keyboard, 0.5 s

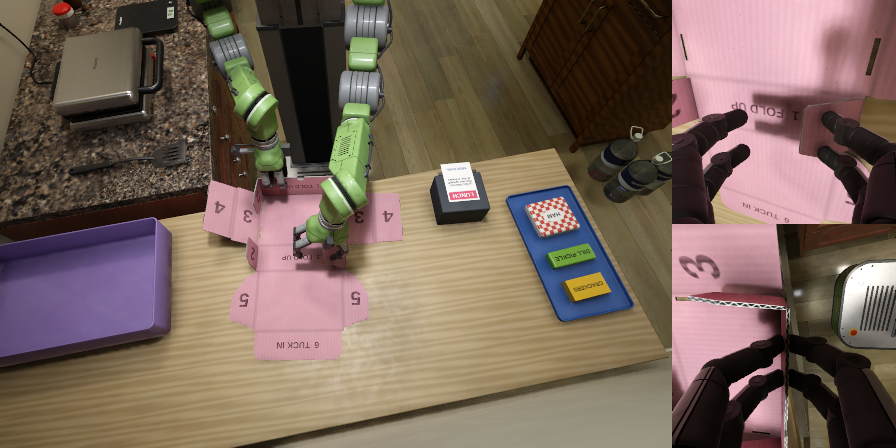R -195 840 533, 0 99 -12, -4 12 99, 0, tips 18 -4 145, 18 8 145, -18 6 146, -18 -5 145. L -84 839 337, -29 95 -6, 96 29 2, 65, tips 19 41 146, 18 -41 146, -18 -40 147, -18 41 146. Base. Camera 897, -4 90 43, 100 4 0

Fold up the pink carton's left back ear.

L> a10 f11 w14 i2 l1 thumb 0 1 0
